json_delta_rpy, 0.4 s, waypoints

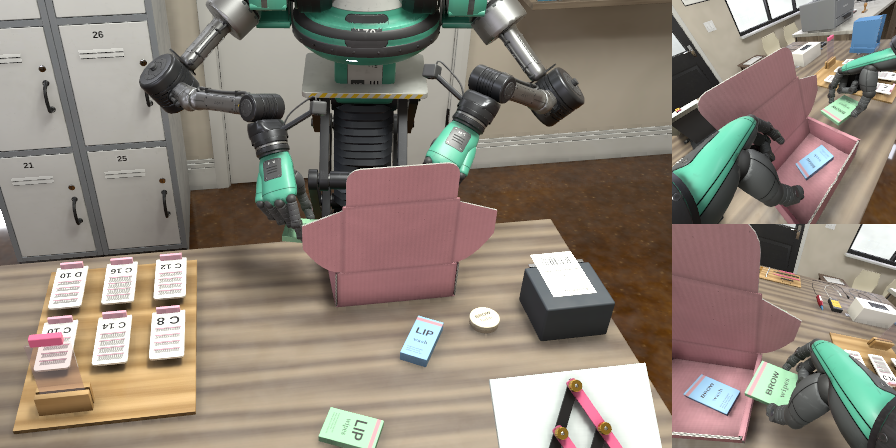R 545 -105 126, 5 39 -92, 100 -9 1, 34, tips 15 14 125, 15 81 126, 6 45 63, -10 42 56, -22 42 51. L 504 92 178, -6 -37 -93, -94 33 -7, 44, tips 15 -6 125, 15 -87 126, 6 -44 74, -10 -40 66, -21 -39 59. Base. Camera 1628 -25 937, -80 -2 -60, -3 100 0

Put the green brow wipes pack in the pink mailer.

{"right": {"position": {"x": -15.5, "y": 80.2, "z": 2.2}, "rotation": {"roll": -0.1, "pitch": 0.4, "yaw": 17.4}, "grip": 0.20, "thumb": {"thumb_x": 1.2, "thumb_y": 11.4, "thumb_z": -1.0}, "index": {"index_x": 1.7, "index_y": -11.3, "index_z": -0.7}, "middle": {"middle_x": 0.0, "middle_y": 0.1, "middle_z": 0.0}, "ring": {"ring_x": -0.1, "ring_y": 1.4, "ring_z": -0.7}, "little": {"little_x": 0.4, "little_y": 0.0, "little_z": -0.1}}, "left": {"position": {"x": 5.9, "y": 91.2, "z": 47.6}, "rotation": {"roll": 7.1, "pitch": -3.2, "yaw": -10.3}, "thumb": {"thumb_x": -0.1, "thumb_y": -0.1, "thumb_z": 0.0}, "index": {"index_x": 0.0, "index_y": -0.2, "index_z": 0.0}, "middle": {"middle_x": 0.0, "middle_y": 0.1, "middle_z": -0.3}, "ring": {"ring_x": 0.0, "ring_y": 0.0, "ring_z": 0.2}, "little": {"little_x": 0.3, "little_y": 0.0, "little_z": 0.0}}, "base": {"forward": 0.0, "left": 0.1, "turn_left": 0.0}}
